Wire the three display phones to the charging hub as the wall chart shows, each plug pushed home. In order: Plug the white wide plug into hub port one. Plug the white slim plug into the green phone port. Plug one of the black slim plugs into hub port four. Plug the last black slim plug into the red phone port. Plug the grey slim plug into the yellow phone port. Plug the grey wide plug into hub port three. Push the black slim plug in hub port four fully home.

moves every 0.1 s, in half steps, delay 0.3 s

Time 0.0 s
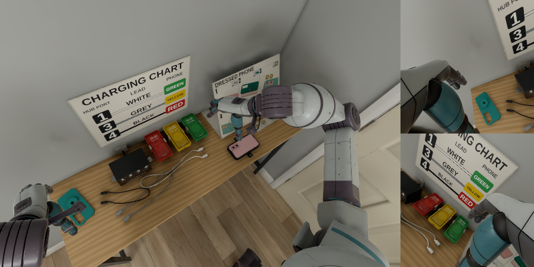C559 R543663356501600500427501569119t521486652i530630654m506630655e660659369 L420658276500600500573500431119t522514652i530370654m506370654e437665160

hold
R500496500 L500496500
R500490500e493502502 L500488500e500502507
R501480498e490498503 L501480498e499502514
R501472498e489490502 L501472498e501494516
R501464498e490480500 L500464500e502486514
R500454500e491470498 L500452500e504474515
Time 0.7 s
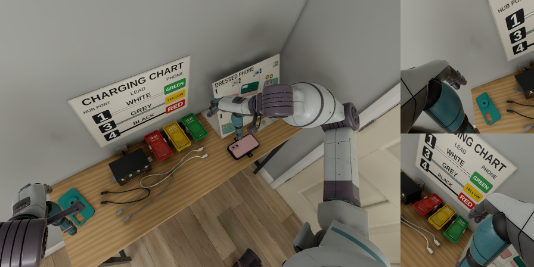C559 R543661356501600500427501569119t521486652i530630654m506630655e659659369 L420657276500600500573501431119t522514652i530370654m506370654e437665161

R502450501e491466498 L501450498e504470515
R500442500502500501500e488464499 L502442501e502466517
R498452499e488468499 L502452501e502470514
R500462500e491474498 L500462500e503476510
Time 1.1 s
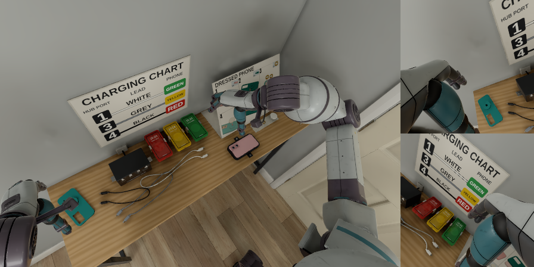C559 R543652356501600500427501569119t521486652i530630654m506630655e657655369 L420648275500600501573501431119t522514652i530370654m506370654e438662164

R500462500e496470499 L500462500502500501500e504472505
R500460500e497466498 L500460500e504468505
R501462498e497468498 L501462498e504468505
R500462500e497466498 L500460500e505466506
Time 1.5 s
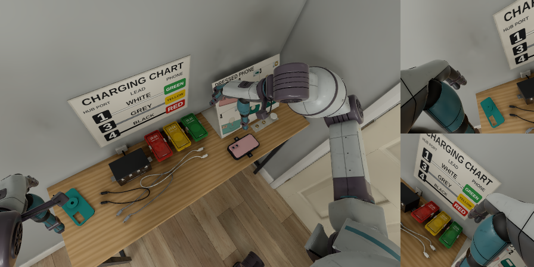C559 R543642356500600500427500569119t521486652i530630654m506630655e655649369 L420638275500600501573501431119t522514652i530370654m506370654e438656167

R500454500e497460498 L500454500e504462508
R500458500e498462496 L500458500e504464508
R500456500e498460496 L500458500e505464506
R500454500e501458496 L500454500e505460506
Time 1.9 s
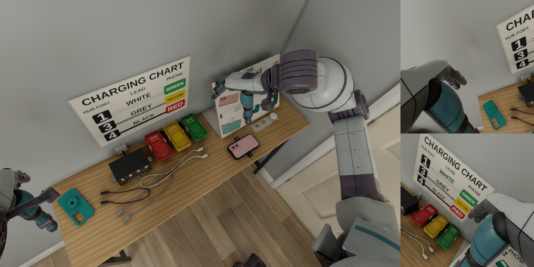C559 R543634356500600500427500569119t521486652i530630654m506630655e655642369 L421629275499600501573501431119t522514652i530370654m506370654e439649168

R501456498e501456496 L502452501e506458502
R501456498e501458496 L502456501e506458502
R500456500e502458494 L501456498e506460502
R500454500e502458494 L501454498500500503500e508460503
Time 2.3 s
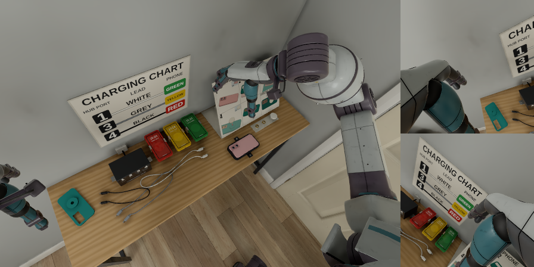C559 R543624356500600500427500569119t521486652i530630654m506630655e654633368 L420619275500600501573501431119t522514652i530370654m506370654e440641170

R501450498502500501500e503454492 L500450500e508456503
R501454498e505454494 L500454500e509458502
R501462498e506460492 L501462498e509462502
R500460500e504458491 L501458498e512460501
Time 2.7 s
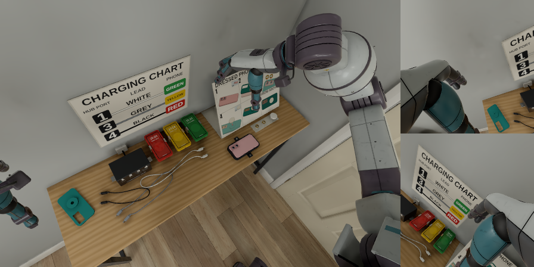C559 R543614356500600500427500569119t521486652i530630654m506630655e654624367 L421609275498600501573502431119t522514652i530370654m506370654e441632170

R500454500e508452489 L500454500e513454500
R500454500e508450489 L500456500e516454499
R501458498e508452486 L501460498e516458499
R500458500e508454486 L500458500e519458501
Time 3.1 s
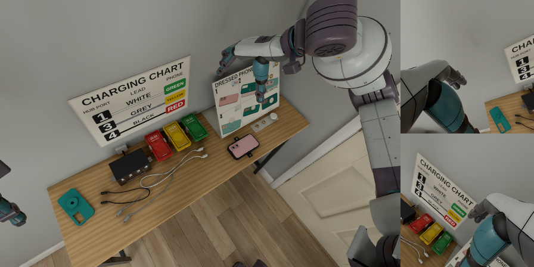C559 R543605356500600501427499569119t521486652i530630654m506630655e655614365 L421600275498600502573502431119t522514652i530370654m506370654e443623171

R499466502e510456483 L499466502e520462500
R498478503498500499500e514460481 L498478503498500499500e522466497
R498490503e511472486 L498492503e520480500
R498498503e504488491 L496502505e511496506
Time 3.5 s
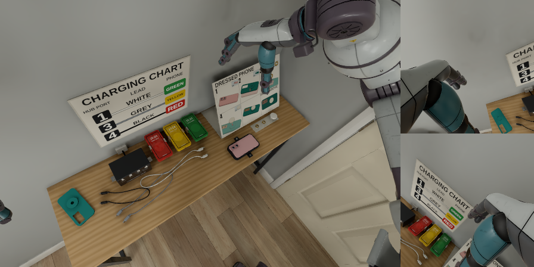C559 R544596356500600501427499569119t521486652i530630654m506630655e656604362 L421591275498600502573502431119t522514652i530370654m506370654e447614171

R496508502498500499500e498504499 L496512505498500499500e504510508
R496502502 L498504503e500506507
hold
hold
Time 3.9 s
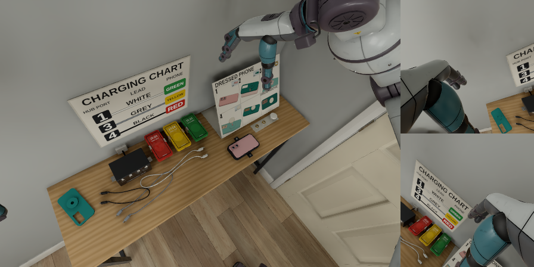C559 R543595356501600499427501569119t521486652i530630654m506630655e659598359 L420591276500600500573500431119t522514652i530370654m506370654e451610171

hold
L502494497 E505497
E523485
R499500502 E544470
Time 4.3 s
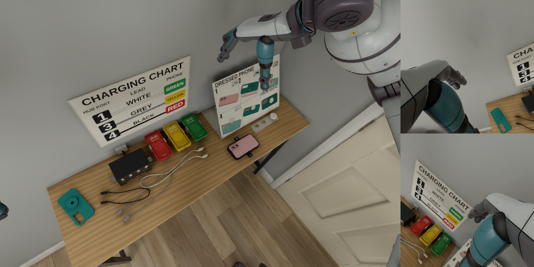C559 R542595357501600499427501569119t521486652i530630654m506630655e658599359 L420591276500600500573500431119t522514652i530370654m506370654e451611172

E555462
E545469
hold
hold
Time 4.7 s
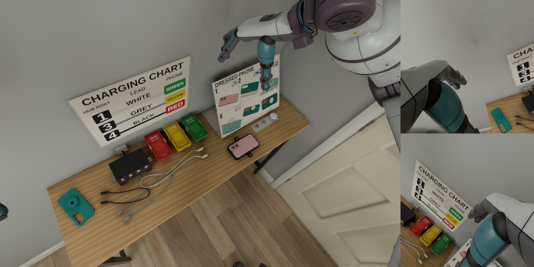C559 R543595357501600499427501569119t521486652i530630654m506630655e658599359 L420591276500600500573500431119t522514652i530370654m506370654e451611172

hold
hold
hold
hold
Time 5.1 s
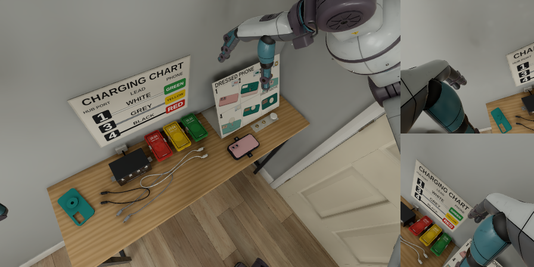C559 R543595356501600499427501569119t521486652i530630654m506630655e658599359 L420590276500600500573500431119t522514652i530370654m506370654e451610172

hold
B494498492
B483495475
B470493457
B463491448
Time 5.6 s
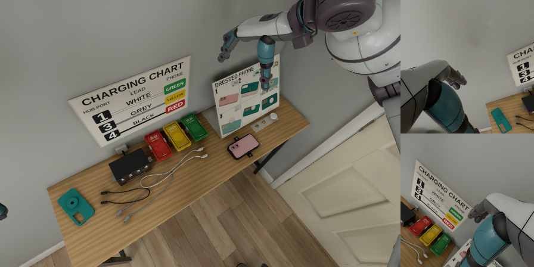C559 R543595357501600499427501569119t521486652i530630654m506630655e658599359 L420590276500600500573500431119t522514652i530370654m506370654e451610172

B464491449
B472492461
B486496480
hold
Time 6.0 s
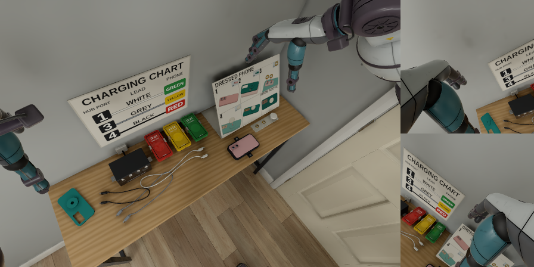C559 R562595358502600499433502575119t521486652i530630654m506630655e684599348 L433592288501600500566499425119t522514652i530370654m506370654e458611183

hold
hold
hold
hold
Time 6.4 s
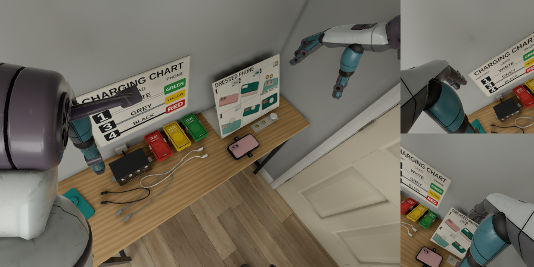C559 R592594355499600500441500581119t521486652i530630654m506630655e703599338 L457588298498600500559501419119t522514652i530370654m506370654e465610191

hold
hold
hold
hold
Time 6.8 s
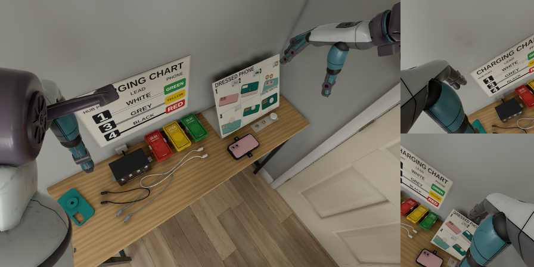C559 R587594357501600499441501580119t521486652i530630654m506630655e701598339 L452590299500600500559500419119t522514652i530370654m506370654e464610191

hold
R506498499 L504496498
Ri498500500m500484500
Ri495500500m500452488
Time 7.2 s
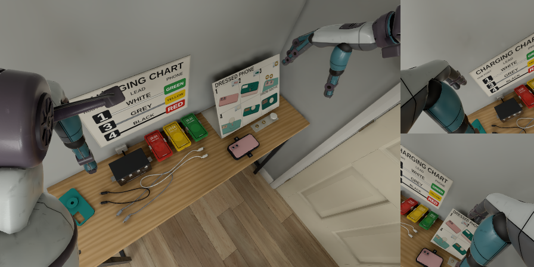C559 R587595356501600499441501580119t521486652i530630654m506630655e701599339 L452591299500600500559500419119t522514652i530370654m506370654e464611191

R497502500i493500499m502432459
Ri494500499m503446442 L496504502
Rm503475454
hold
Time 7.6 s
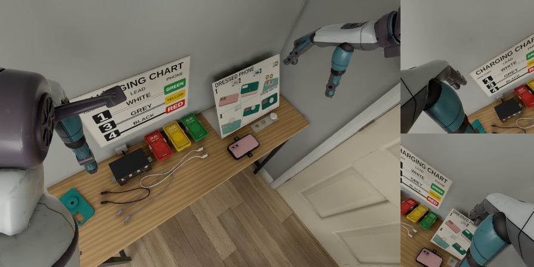C559 R588595356500600499441501581112t521486652i528629654m506609653e702599338 L453590298500600500559501419119t522514652i530370654m506370654e464610191

Rm500499494
hold
hold
hold
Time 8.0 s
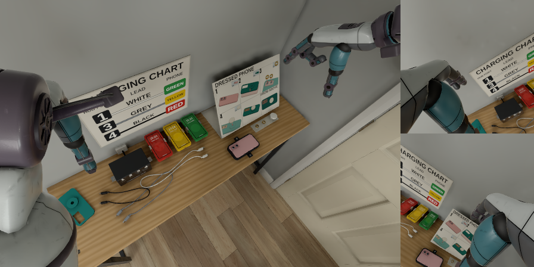C559 R587595356501600499441501580086t521486652i522629653m509555595e701599339 L452591299500600500559500419119t522514652i530370654m506370654e464611191

hold
Li499500500m500504500
Li497500500m500529496
Li494500499m501562475
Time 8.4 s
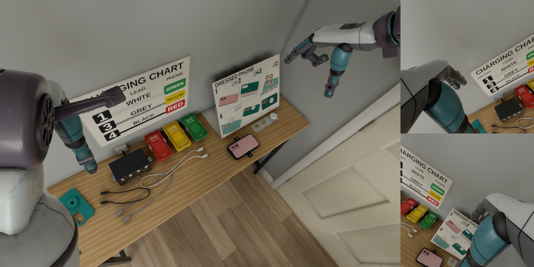C559 R587595356501600499441501580086t521486652i522629653m508555593e701599339 L452591298500600500559500419119t522514652i530370654m506370654e464611191

Li493500499m502563452
Lm502540449
Lm502515469
hold
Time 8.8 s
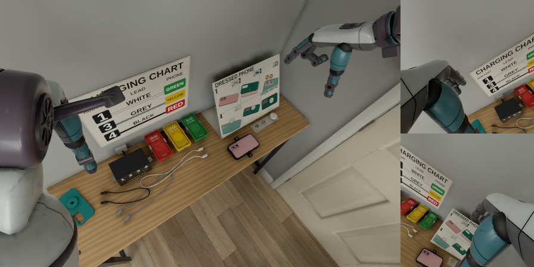C559 R587595356501600499441501580086t521486652i522629653m508555593e701599339 L452590298500600500559500419106t522514652i527371653m506404648e464611191

Lm500502493
hold
Lm500500496
hold
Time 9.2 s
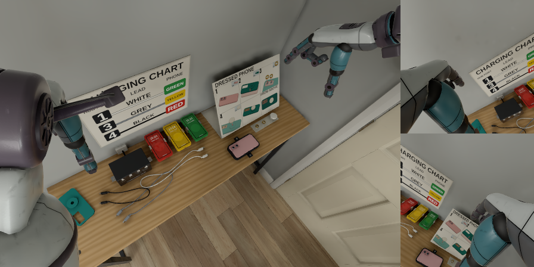C559 R587595356501600499441501580086t521486652i522629653m508555593e701599339 L452591299500600500559500419085t522514652i522371653m509445598e464611191

hold
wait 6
Rt500501500i500493502 L510528503505488491500t500499500i500508502
Rt500504501i500488502 L522556505510478482500t500496501i500512502
Rt500507501i500486501 L525574505512472479500t500493501i500513501
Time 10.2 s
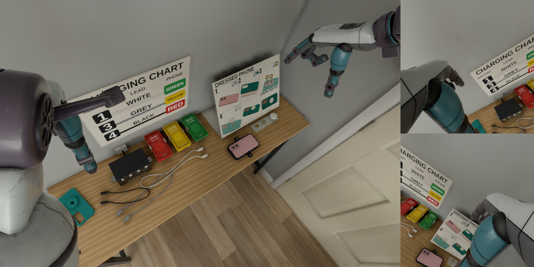C559 R587595356501600499441501580086t521486652i522629653m508555593e701599339 L452590298500600500559500419085t522514652i522371653m508446593e464611191

Rt500509501i500488500 L525570505512472479500t500491501i500511500
Rt500511500i500490500 L526568506512472479500t500489500i500510500
Rt500511500i500490500 L526570506509472479500t500489500i500510500
Rt500511500i500490500 L527570504509472479500t500489500i500511500
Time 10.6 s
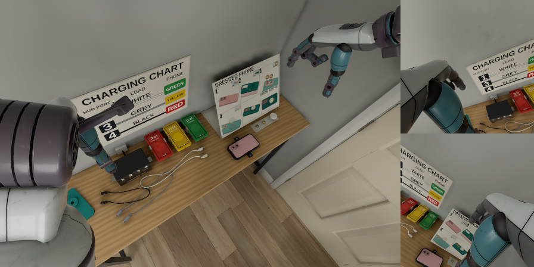C559 R587595356501600499441501580073t522492653i522615654m508555593e701599339 L457602300511599508571498430073t522508653i522384654m508446593e464619188

Rt500510500i500489500 L529570506509472479500t499490500i499511500e509552479
Rt500511500i500489500 L526572506511472478500t500489500i500511500
Rt500511500i500489500 L526570506512472479500t500489500i500511500
Rt500511500i501490500 L527572504509472479500t500489500i501511500
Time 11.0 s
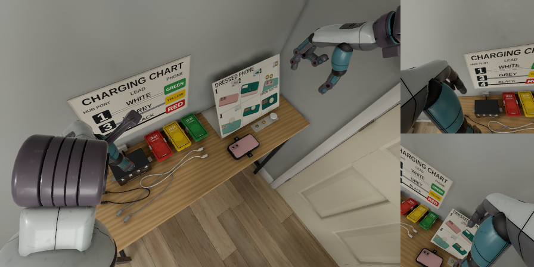C559 R587595356501600499441501580053t522506653i522602654m508555593e701599339 L463616301523595520583491445052t522494653i522398654m508446593e466631185

Rt500511500i501489500 L527570504509472479500t500489500i501511500
Rt500510500i501489500 L529570506509472479500t500490500i501509500
Rt500510500i500496500 L529572506509472479500t500490500i500504500
Rt500510500i500496500 L527572504509472479500t500490500i500503500
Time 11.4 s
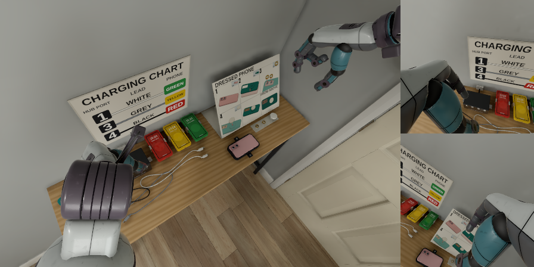C559 R587595356501600499441501580032t522519653i522589654m508555593e701599338 L469631303532589533591481463032t521481653i522411655m509446593e469642181

Rt500510500i500497500 L527570504508470481500t500499500i500503500e523552485
Rt500502499i501495499m500500499 L530572504507470479500t501489497i502516496m500500497
Rt501512497i503484496m500500497 L532570506508472478500t500499500i500501500m500500501
Rt500501500i500500501m500499500 L531572507508472478500t500497501m500500501
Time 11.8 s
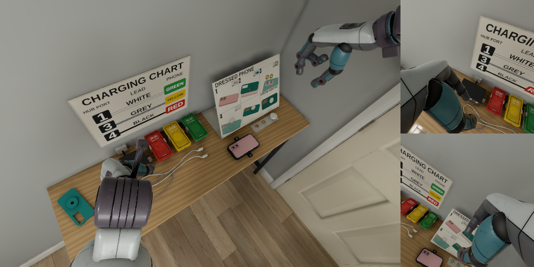C559 R587595356501600499441501580016t522531653i523581655m508555593e701599338 L475645305537581546593469480017t521469653i523418655m509446593e474655178

Rt499501501m500500501 L529572506508470481500t500501500i500496501m500500501
Rt499501500i499502500m500500501 L530572504508470481500t501488497i502511497m500500497
Rt499500500i499503500m500500501 L530572504507472479500t500499500i500498500m499500500
L532570505507472479500m500500501e540552492
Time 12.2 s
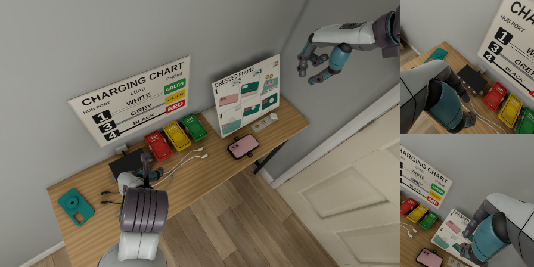C559 R587595356501600499441501580005t522538652i524574654m509554592e701599339 L481660306538572559589455498012t522466653i523421654m509446593e480667175

Rt500499501 L531570507507470479500e542550493
L532570505507470479500i499497501
L529566506505472481500
L520542504503482490500
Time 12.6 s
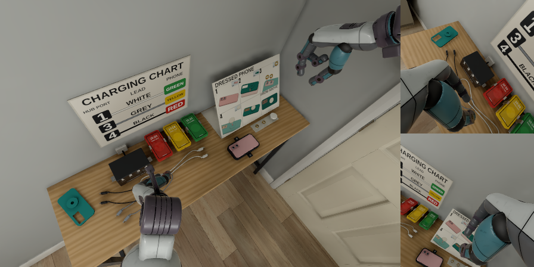C559 R587595356501600499441501580008t521538653i523578655m509554593e701599339 L488675308534563570580442513010t522463653i524421654m508446593e488679173

L507516501
hold
hold
L500502500
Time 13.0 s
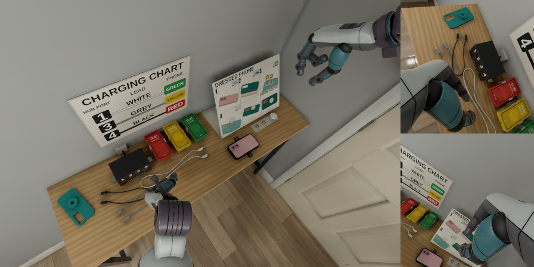C559 R587595356501600499441501580008t521538653i523579655m509554593e701599339 L492685309529557577571433523011t522464653i523419655m509446593e498689172

hold
hold
L502500501
hold
hold
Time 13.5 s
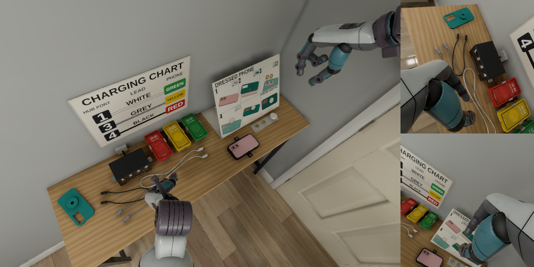C559 R587595356501600499441501580008t521538653i523579655m509554593e701599339 L492686309528557577571433523011t522464653i523419655m509446593e498689172

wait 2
R498504499499500502500
R497508495496498502500
R494514492493498502500
R490520487491496505500e510504498
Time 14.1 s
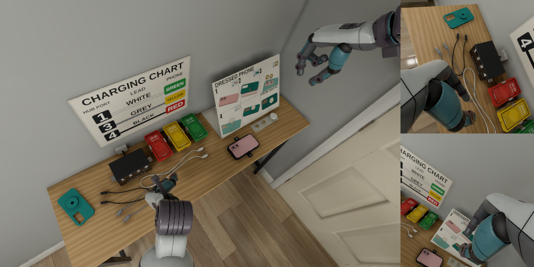C559 R587595356501600499441501580008t521538653i523579655m509554593e701599339 L492686309528557577571433523011t522464653i523419655m509446593e498689172

R488528483486496507500e515506494
R487532479482496509500e518508494 L500500500501500498500
R485534474478496511500e518510494
R484542469475496511500e521516494
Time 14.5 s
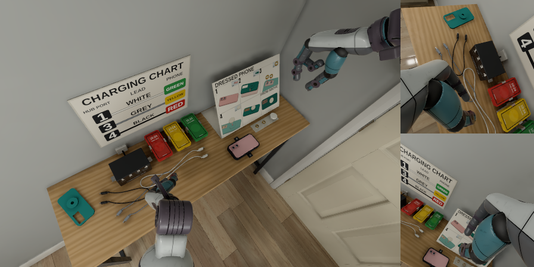C559 R585599354498600494439504579008t521538653i523579655m509554593e702600338 L492686309528557577571433523011t522464653i523419655m509446593e498689172

R482542465471496513500e525516492
R482542459467496514500e526516490
R483546455463498516500e530518489
R483542452459500518500e531518487
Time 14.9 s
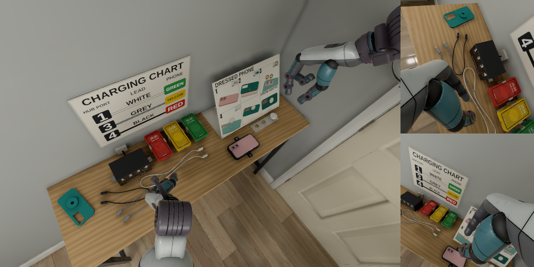C559 R582606347491597478436512576008t521538653i523579655m509554593e706602337 L492686309529556578570433523011t522464653i523419655m509446593e498689172

R484538448455504520500e537518484
R484534448449506520500e538518482
R485530449445510519500e538520482
R487522453441514521500e539520481
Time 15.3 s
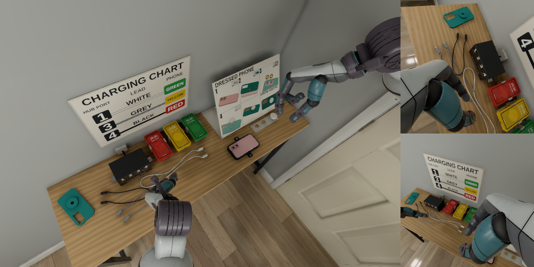C559 R577614336481586453433524571008t521538653i523579655m509554593e711605335 L492686309529556578570433523011t522464653i523419655m509446593e498689172

R486514457437518520500e541518479
R484504466432522522500e539516478
R481494479430528522500e538516477
R475490492425532521500e532520480
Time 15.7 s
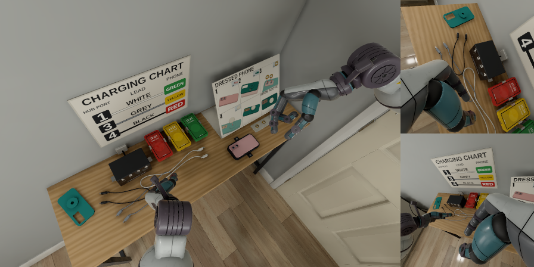C559 R574619325467563429434539564008t521538653i523579655m509554593e719609331 L492686309529556578570433523011t522464653i523419655m509446593e498689172

R471478507424534520500e523520485
R464470522421536520500e512526492
R458460532420538522500
R450452542418536523500
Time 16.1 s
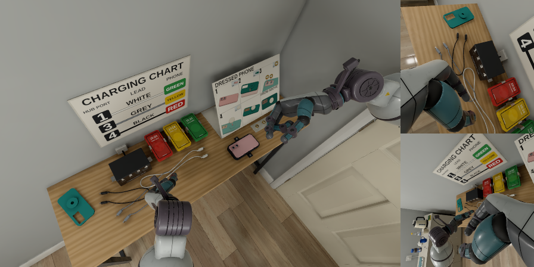C559 R567615320444510418438560550008t521538653i523579655m509554593e726613327 L492686309529556578570433523011t522464653i523419655m509446593e498689172

R444444549416534524500
R440442554413532524500e454554514
R440442557409530526500e443564515
R446450562406528529500e436572512
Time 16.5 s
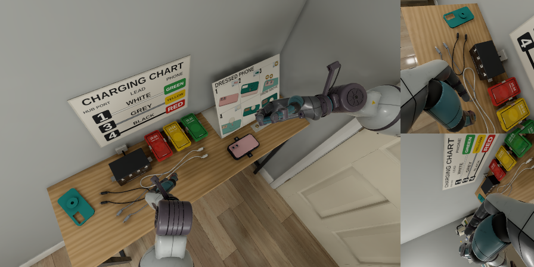C559 R559605326429465439438573531008t521538653i523579655m509554593e725619327 L493686309529556578570433523011t522464653i523419655m509446593e498689172

R457460568403524529500e431578508
R467476574401522529500e428584503
R478500577396520531500e427588497
R486520577395520533500e429590488
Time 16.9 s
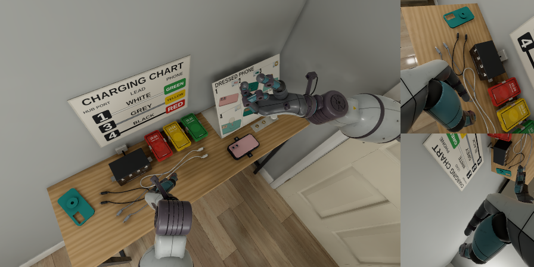C559 R545590343433426498426567493008t521538653i523579655m509554593e714630330 L492686309529556578570433523011t522464653i523419655m509446593e498689172

R493542572394520531500e430592481
R498564566395518530500e431594474
R503586557395518530500e433594468
R509602546395520530500e437592461
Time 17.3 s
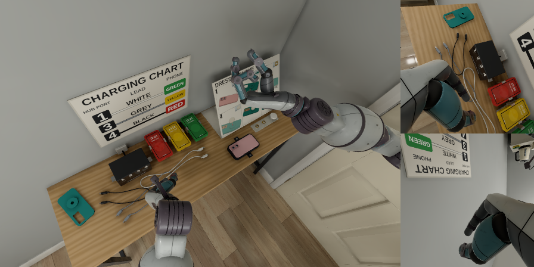C559 R542592362453435560412533466008t521538653i523579655m509554593e700647330 L492686310529556578570433523011t522464653i523419655m509446593e498689172

R513614531396522531500e439590455
R516624516398522530500e441588449
R516632500400524527500e443586443
R517634486402524525500e446580440
